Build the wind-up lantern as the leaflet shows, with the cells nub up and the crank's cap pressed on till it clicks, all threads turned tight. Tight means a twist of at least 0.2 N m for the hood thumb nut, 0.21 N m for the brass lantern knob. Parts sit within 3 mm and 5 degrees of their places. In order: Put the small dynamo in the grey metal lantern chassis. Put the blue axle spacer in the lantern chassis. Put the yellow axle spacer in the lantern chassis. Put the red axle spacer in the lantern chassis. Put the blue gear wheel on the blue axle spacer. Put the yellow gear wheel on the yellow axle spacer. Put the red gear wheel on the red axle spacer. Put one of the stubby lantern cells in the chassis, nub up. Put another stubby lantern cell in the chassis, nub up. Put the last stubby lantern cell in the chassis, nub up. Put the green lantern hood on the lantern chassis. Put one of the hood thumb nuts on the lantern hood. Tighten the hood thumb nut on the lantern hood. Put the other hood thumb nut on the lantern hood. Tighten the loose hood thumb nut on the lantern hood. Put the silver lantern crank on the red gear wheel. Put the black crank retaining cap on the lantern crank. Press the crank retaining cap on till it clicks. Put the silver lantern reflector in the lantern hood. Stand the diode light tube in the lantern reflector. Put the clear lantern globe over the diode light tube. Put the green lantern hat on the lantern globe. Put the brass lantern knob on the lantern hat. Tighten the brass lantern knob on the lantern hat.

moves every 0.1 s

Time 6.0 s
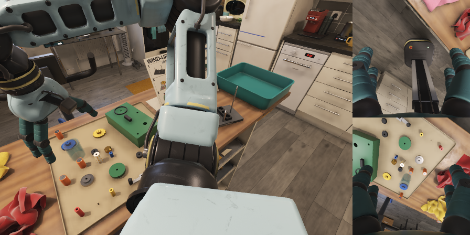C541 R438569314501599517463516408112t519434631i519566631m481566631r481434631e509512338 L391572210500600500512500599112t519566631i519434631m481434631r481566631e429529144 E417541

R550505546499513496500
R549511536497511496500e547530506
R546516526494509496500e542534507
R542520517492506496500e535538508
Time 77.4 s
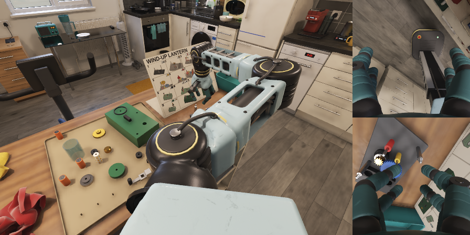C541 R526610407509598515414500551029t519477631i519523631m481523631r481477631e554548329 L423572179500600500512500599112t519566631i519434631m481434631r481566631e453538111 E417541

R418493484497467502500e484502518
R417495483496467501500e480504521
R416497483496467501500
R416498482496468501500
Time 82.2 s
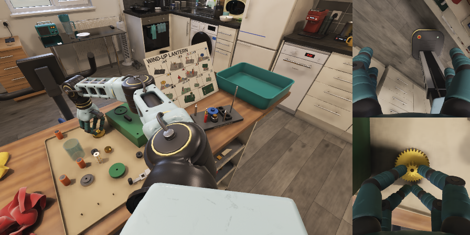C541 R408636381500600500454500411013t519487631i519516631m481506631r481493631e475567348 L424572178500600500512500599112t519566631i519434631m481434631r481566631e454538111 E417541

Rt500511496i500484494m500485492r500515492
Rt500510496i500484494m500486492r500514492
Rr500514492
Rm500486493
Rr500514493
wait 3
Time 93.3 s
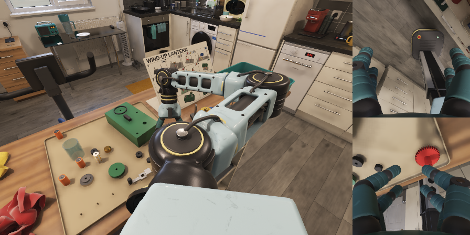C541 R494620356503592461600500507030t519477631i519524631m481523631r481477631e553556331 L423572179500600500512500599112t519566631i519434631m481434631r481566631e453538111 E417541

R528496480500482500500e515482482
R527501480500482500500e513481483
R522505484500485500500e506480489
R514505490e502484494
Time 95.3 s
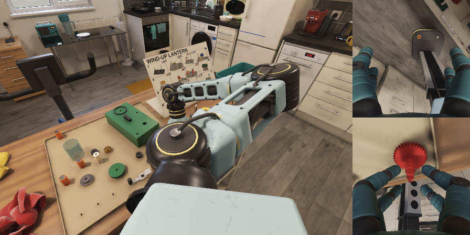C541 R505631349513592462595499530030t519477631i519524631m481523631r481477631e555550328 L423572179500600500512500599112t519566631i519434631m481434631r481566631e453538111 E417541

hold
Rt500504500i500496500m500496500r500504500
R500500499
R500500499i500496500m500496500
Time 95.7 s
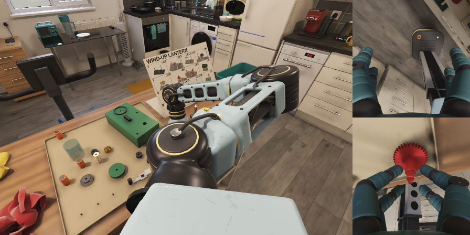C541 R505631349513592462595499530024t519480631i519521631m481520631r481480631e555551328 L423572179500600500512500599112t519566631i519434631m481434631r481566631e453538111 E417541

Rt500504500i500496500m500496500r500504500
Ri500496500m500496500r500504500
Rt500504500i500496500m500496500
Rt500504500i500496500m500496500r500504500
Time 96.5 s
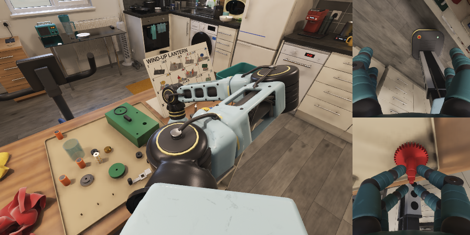C541 R505631349513592462595499530015t519485631i519516631m481511631r481488631e555551328 L423572179500600500512500599112t519566631i519434631m481434631r481566631e453538111 E417541

Rm500496500
Rm500501500r500504500
Rr500504500
hold
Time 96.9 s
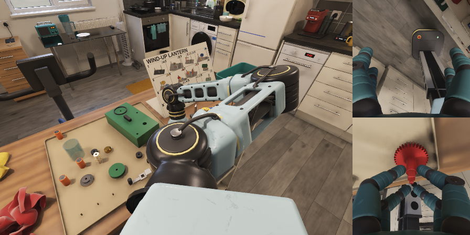C541 R505631349513592462595499530016t519484631i519516631m481511631r481492631e555551328 L423572179500600500512500599112t519566631i519434631m481434631r481566631e453538111 E417541

Rr500504500
Rt500503499i500494498m500494498r500504498
Rt500504500i500495500m500496500r500502500
Rt500502501i500498501r500501501
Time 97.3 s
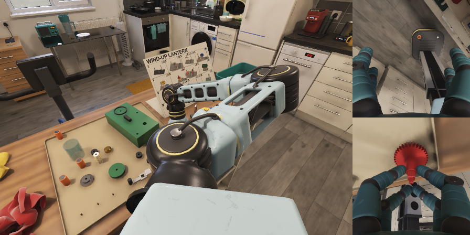C541 R505631349513592462595499530013t519486631i519515632m481509631r481495631e555551328 L423572179500600500512500599112t519566631i519434631m481434631r481566631e453538111 E417541

Rt500499500i500501500m500497501
Rm500495500
Rt500504499i500493498m500496498r500504498
Rt500509498i500487496m500490495r500511495
Rt500512496i500482493m500485492r500516491
Rt500512495m500485492r500516491
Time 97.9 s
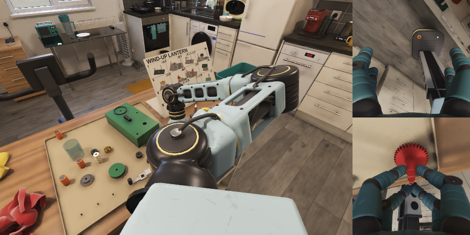C541 R505631349513592462595499530011t519487631i519514631m481507631r481496631e555551328 L423572179500600500512500599112t519566631i519434631m481434631r481566631e453538111 E417541

Ri500482492m500485492
hold
hold
hold
hold
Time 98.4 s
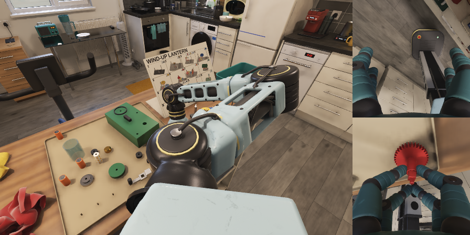C541 R505631349513592462595499530010t519488631i519514631m481507631r481496631e555551328 L423572179500600500512500599112t519566631i519434631m481434631r481566631e453538111 E417541

R500485500
R501469503
R501452513e503491495
R503443525500499500500e500491499
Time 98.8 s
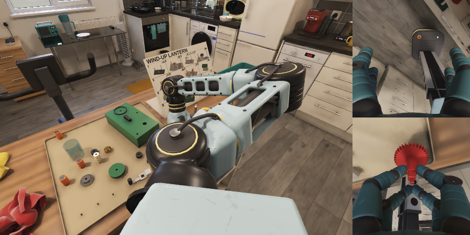C541 R505622351512592463595499530010t519488631i519514631m481507631r481496631e556549327 L423572179500600500512500599112t519566631i519434631m481434631r481566631e453538111 E417541

R507444540500498500500e490482508
R513451553500497500500e484479514
R522463561500496500500e478476519
R530473565500495500500e477483520
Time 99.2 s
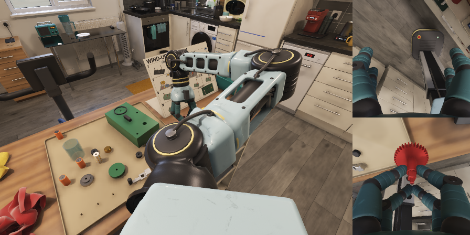C541 R509608365513592463595500533010t519488631i519514631m481507631r481496631e552543330 L423572179500600500512500599112t519566631i519434631m481434631r481566631e453538111 E417541

R542483563500495500500e478486518
R550491558501495500500e478488517
R555498549501495500500
R555503539
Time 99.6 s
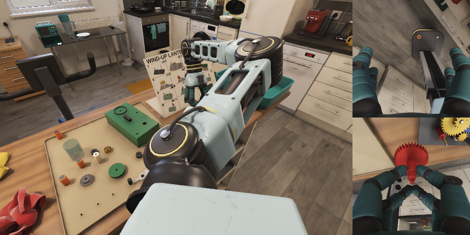C541 R523604384514592463593501537010t519488631i519514631m481507631r481496631e545539335 L423572178500600500512500599112t519566631i519434631m481434631r481566631e453538111 E417541

R547507526502497499500
R536510516502497499500
R523508508
hold
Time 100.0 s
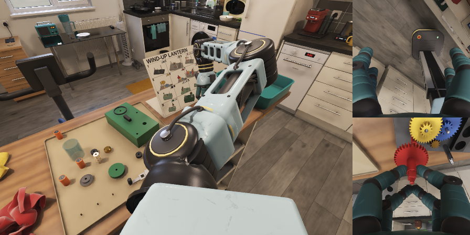C541 R536607391515592464592501540010t519488631i519514631m481507631r481496631e543541337 L423572178500600500512500599112t519566631i519434631m481434631r481566631e453538111 E417541

hold
hold
hold
R501500499500495499500
R501501499500491498500
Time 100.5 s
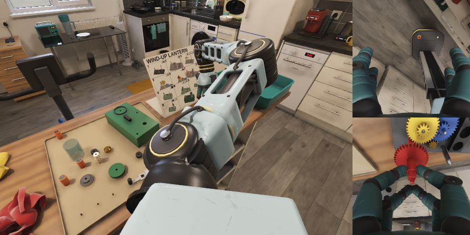C541 R536607391516592465591500541010t519488631i519514631m481507631r481496631e543541338 L423572179500600500512500599112t519566631i519434631m481434631r481566631e453538111 E417541

R501503500499488498500
R501503500499489498500
R501503500499492499500
hold
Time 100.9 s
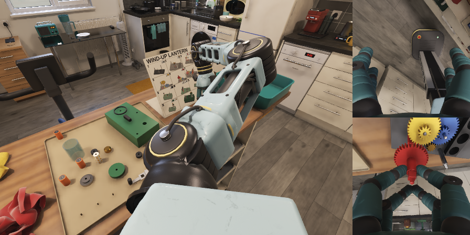C541 R537608392522591466585498552010t519488631i519514631m481507631r481496631e543541338 L423572179500600500512500599112t519566631i519434631m481434631r481566631e453538111 E417541

hold
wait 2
R500499498
hold
R500501498
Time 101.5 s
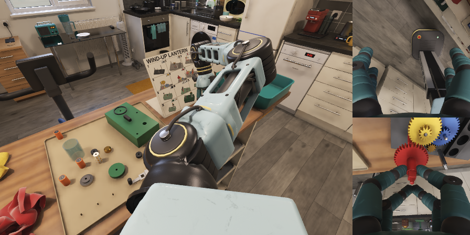C541 R537608392523591466585499553010t519488631i519514631m481507631r481496631e543541338 L423572179500600500512500599112t519566631i519434631m481434631r481566631e453538111 E417541

R500503499
R500505499
R500506499
R501507499
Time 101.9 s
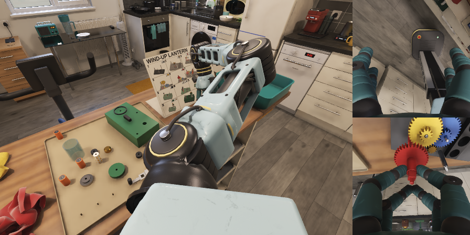C541 R537610392523591466585499553010t519488631i519514631m481507631r481496631e542541338 L423572179500600500512500599112t519566631i519434631m481434631r481566631e453538111 E417541

R501507499
R501506499
R500506499
R500506498
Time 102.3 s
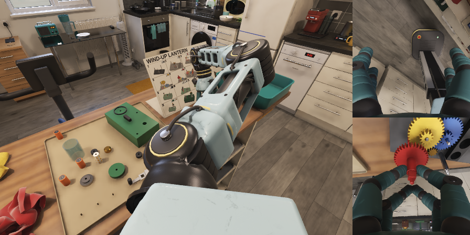C541 R537612392523591466585499553010t519488631i519514631m481507631r481496631e542542339 L423572179500600500512500599112t519566631i519434631m481434631r481566631e453538111 E417541

R500507498
R500507498
R500507499
R500506499
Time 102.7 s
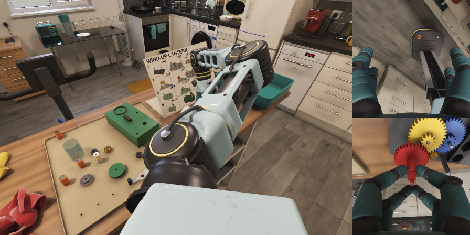C541 R537614391523591466585499553010t519488630i519514631m481507631r481496631e542543339 L423572178500600500512500599112t519566631i519434631m481434631r481566631e453538111 E417541

R501506499
R501505499501500500500
hold
hold
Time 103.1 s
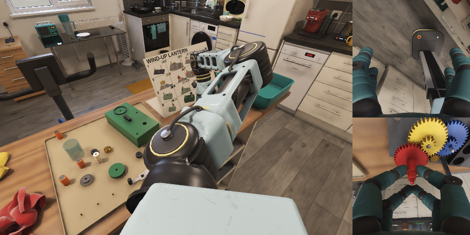C541 R537617392523591466585498553010t519488630i519514631m481507631r481496631e542543339 L423572179500600500512500599112t519566631i519434631m481434631r481566631e453538111 E417541

hold
Rt500507497i501486494m500489494r500512494
Rt500502499i500495498m500496498r500504498
Rt500499500i500501500m500501500r500499500
Rt500497500i500503500m500503500r500497500
Rt500495500i500505500m500505500r500495500
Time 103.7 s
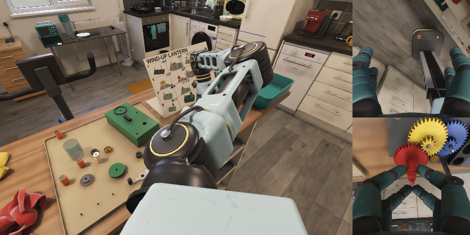C541 R537617392523592467585498553014t519486631i519516631m481509631r481494631e542543339 L423572179500600500512500599112t519566631i519434631m481434631r481566631e453538111 E417541

Rt500491500i500508500m500510500r500486500
Rt500495500i500505500m500509500
Rt500499500i500501500m500507500
R500497498
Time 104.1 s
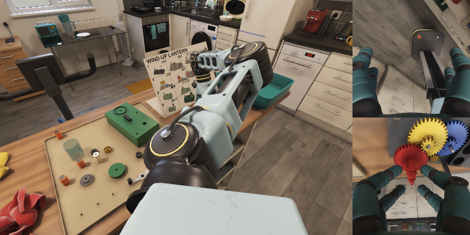C541 R537617392523591467585498553025t519480631i519521631m481519631r481481631e542543339 L423572179500600500512500599112t519566631i519434631m481434631r481566631e453538111 E417541

R500485498r500498500
R499473498t500494501i500505500m500506500r500493500e504493496
R494467498500502500500m500506500r500494500
R485469497500506500500
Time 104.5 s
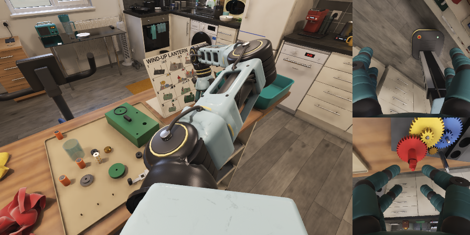C541 R536610391523592467585498552033t519475631i519524631m481524631r481476631e543542338 L423572179500600500512500599112t519566631i519434631m481434631r481566631e453538111 E417541

R467475494499514500500
R447480491499521500500
R431485489499527500500
R422489488499531500500
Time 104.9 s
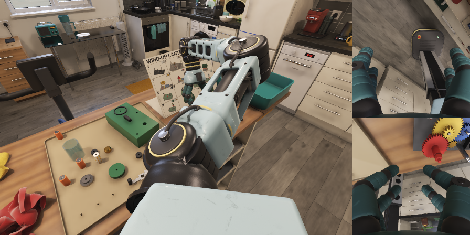C541 R519603389515591462595498532035t519474632i519526631m481526631r481475631e540540340 L423572179500600500512500599112t519566631i519434631m481434631r481566631e453538111 E417541

R418492487499532501500e483508513
R417494487499533501500
R417495487499533501500
R417496488499534501500
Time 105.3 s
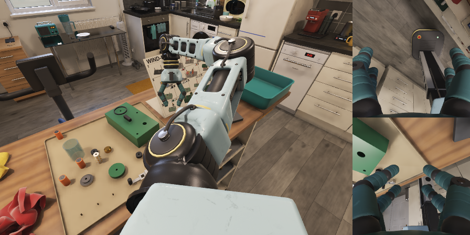C541 R493601386501591459600497497035t519474632i519526631m481526631r481475631e534542344 L423572179500600500512500599112t519566631i519434631m481434631r481566631e453538111 E417541

R416497488499534502500
R416498488499534502500
R416499488499534502500
R416499488499534502500
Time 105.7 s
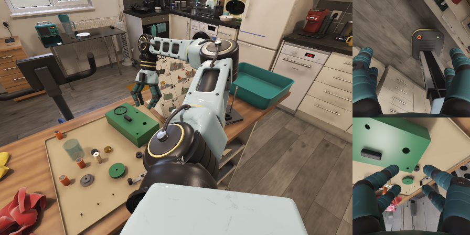C541 R469601383488591461594498466035t519474632i519526631m481526631r481475631e527544348 L423572179500600500512500599112t519566631i519434631m481434631r481566631e453538111 E417541

R416500489500534502500e474515511
R416501489500534502500
R416502489500534502500
R416502489500534502500
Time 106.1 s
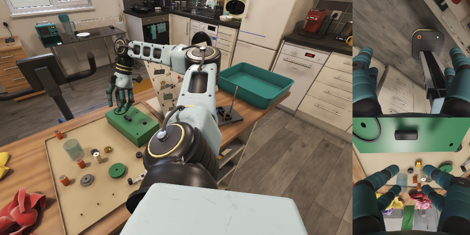C541 R439602380472591469572498431035t519474632i519526631m481526631r481475631e517549352 L423572178500600500512500599112t519566631i519434631m481434631r481566631e453538111 E417541

R415504489500534502500
R415505489500535502500
R415507490501535502500
R415508490501535502500
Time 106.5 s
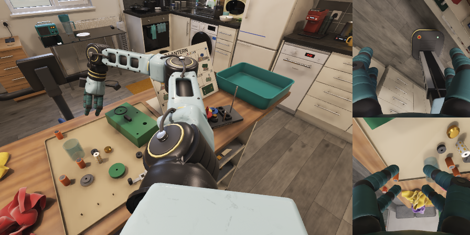C541 R412604378463591481542498409035t519474632i519526631m481526631r481475631e503556354 L423572178500600500512500599112t519566631i519434631m481434631r481566631e453538111 E417541

R416510490501535502500
R416513490501535502500
R417518490501534502500e431518479
R420523490502533502500
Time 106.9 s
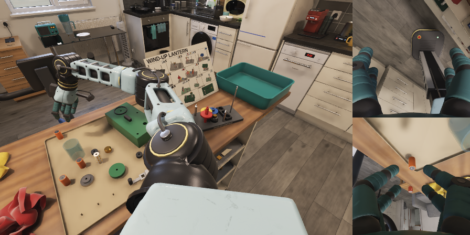C541 R385609375458591496506498400035t519474632i519526631m481526631r481475631e483564351 L423572178500600500512500599112t519566631i519434631m481434631r481566631e454538111 E417541

R431529491502529502500
R444532492503524501500
R463531495503516501500
R479527497502510501500
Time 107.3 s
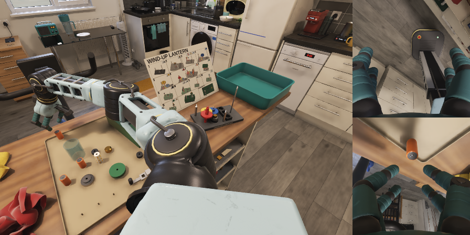C541 R368619374458591507481499402035t519474632i519526631m481526631r481475631e463568341 L424572178500600500512500599112t519566631i519434631m481434631r481566631e454538111 E417541

R492518499
hold
hold
hold
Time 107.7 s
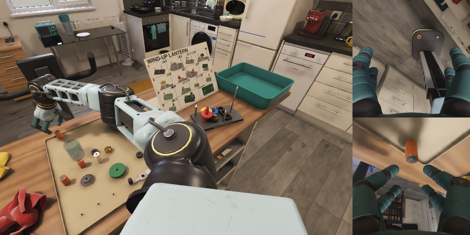C541 R367623374458590509478499402035t519474632i519526631m481526631r481475631e460569338 L424572178500600500512500599112t519566631i519434631m481434631r481566631e454538111 E417541

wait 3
R501498498
hold
hold
R502499499
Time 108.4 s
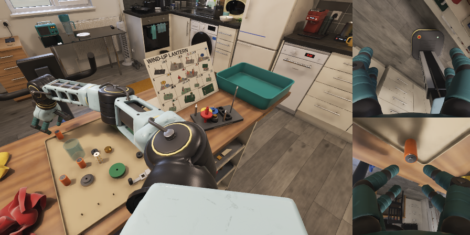C541 R366623374458590509478500402035t519474632i519526631m481526631r481475631e460569338 L424572178500600500512500599112t519566631i519434631m481434631r481566631e454538111 E417541

hold
hold
hold
R503506499
R503513499
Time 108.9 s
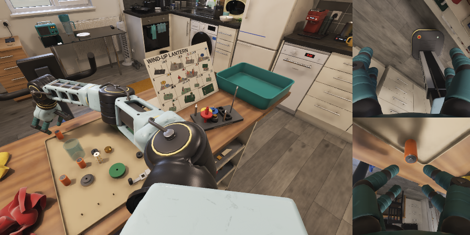C541 R367623374458590509478500402035t519474632i519526631m481526631r481475631e461569338 L424572178500600500512500599112t519566631i519434631m481434631r481566631e454538111 E417541

R503517499
R503516499
R502510499
hold
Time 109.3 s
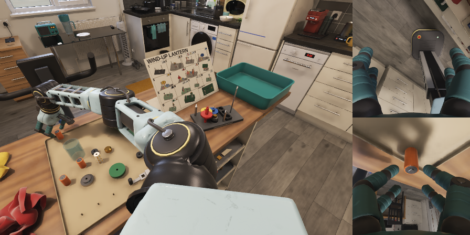C541 R367628374458590509478500402035t519474632i519526631m481526631r481475631e461571338 L424572178500600500512500599112t519566631i519434631m481434631r481566631e454538111 E417541

hold
Rt500506500i500494500m500495500r500505500
hold
Rt500506500i500494500m500495500r500505500
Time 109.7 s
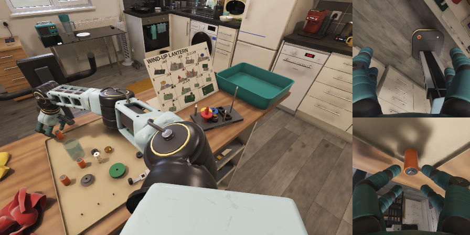C541 R367629374458590509478500402028t519478632i519522631m481523631r481478631e460571338 L424572178500600500512500599112t519566631i519434631m481434631r481566631e454538111 E417541

Rt500506500i500494500m500495500r500505500
Rt500506500i500494500m500495500r500505500
Rt500506500i500494500m500495500r500505500
Rt500501499i500499499m500495500r500505500
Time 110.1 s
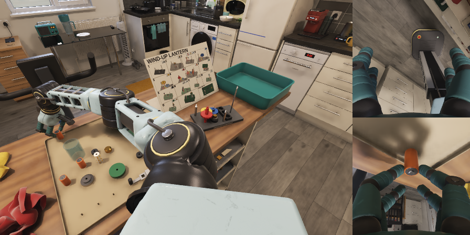C541 R367629374458590509478500402019t519483632i519518632m481518631r481482631e460571338 L424572178500600500512500599112t519566631i519434631m481434631r481566631e454538111 E417541

Rm500495500r500505500
Ri500499499m500495500r500505500
Rm500495500r500505500
Rm500495500r500505500
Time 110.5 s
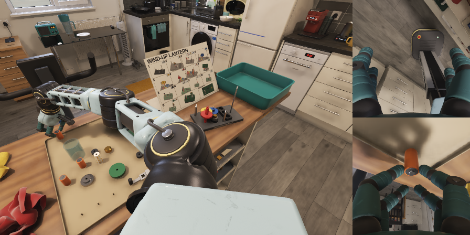C541 R367629374458590509478500402020t519483631i519519631m481511631r481489631e461571338 L424572178500600500512500599112t519566631i519434631m481434631r481566631e454538111 E417541

Rm500495500r500505500
Rm500495500r500505500
Rm500499500r500501500
Rt500505498i500492497m500494497r500506497
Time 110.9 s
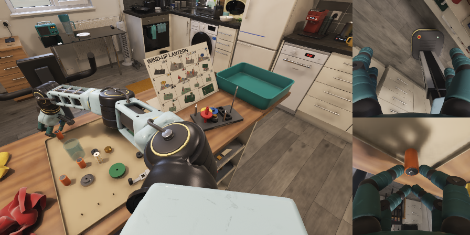C541 R367629374458590509478500402020t519483631i519519631m481507631r481493631e461571338 L424572178500600500512500599112t519566631i519434631m481434631r481566631e454538111 E417541

Rt500509497i500485495m500489494r500512494
Rt500511496i500482493m500485492r500515492
hold
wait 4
R504484499501499500500
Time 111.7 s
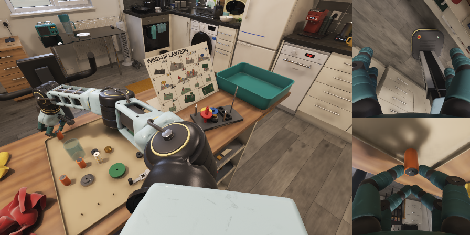C541 R367629374458590509478500402017t519484631i519517631m481506630r481495630e461571338 L424572178500600500512500599112t519566631i519434631m481434631r481566631e454538111 E417541

R509470499501496500500
R525457499500489500500
R543454500500481500500
R561457501499473500500
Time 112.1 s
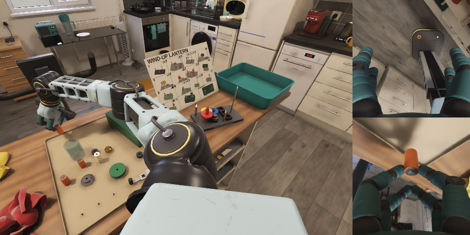C541 R371620374457590507484501401017t519484631i519517631m481506630r481495630e469568344 L424572178500600500512500599112t519566631i519434631m481434631r481566631e454538111 E417541

R573463502499467500500
R580471503499463500500
R582477503499461500500
R583481505499460499500
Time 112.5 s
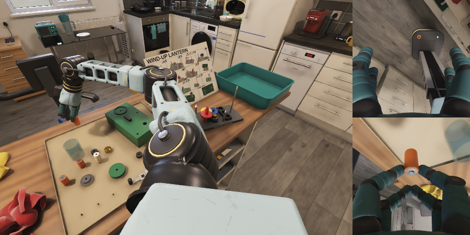C541 R396609374457590490524501403017t519484631i519517631m481506630r481495630e491562353 L424572178500600500512500599112t519566631i519434631m481434631r481566631e454538111 E417541

R584484506499460499500
R584487507499460499500
R584489508499460500500
R584490510499460500500
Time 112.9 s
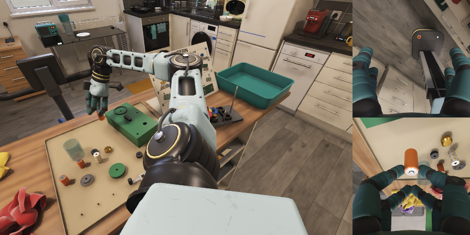C541 R422605376466590474562501422017t519484631i519517631m481506630r481495630e508553354 L423572178500600500512500599112t519566631i519434631m481434631r481566631e453538111 E417541

R584491511499460500500e531482494
R584493512500460499500e528487493
R584494513500461499500
R583495514500461499500
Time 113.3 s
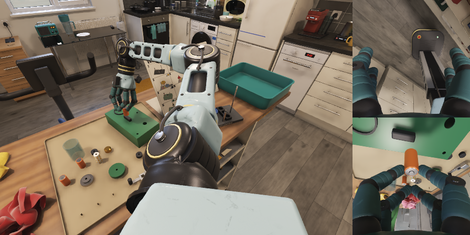C541 R449603380480590462589501455017t519484631i519517631m481506630r481495630e518548351 L423572178500600500512500599112t519566631i519434631m481434631r481566631e453538111 E417541

R583496515499461499500
R583497516499461499500
R583498517500461499500
R583498519500461499500
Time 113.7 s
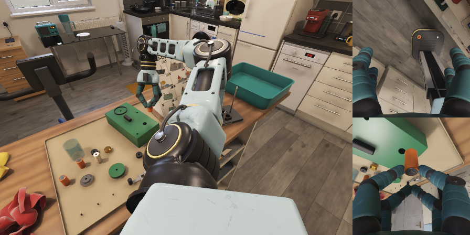C541 R472602384495590457600501490017t519484631i519517631m481506630r481495630e524544349 L423572178500600500512500599112t519566631i519434631m481434631r481566631e453538111 E417541

R582499520500461499500e513494494
R582500521500461499500e513496494
R582501522500461499500
R582501524500461499500
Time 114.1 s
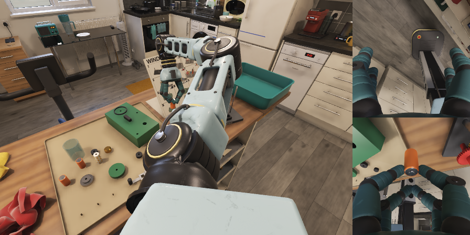C541 R501602391515590460593501537017t519484631i519517631m481506630r481495630e528542347 L423572178500600500512500599112t519566631i519434631m481434631r481566631e453538111 E417541

R581502525500461499500
R580503526501461499500
R580505527501462499500
R580506529501462499500
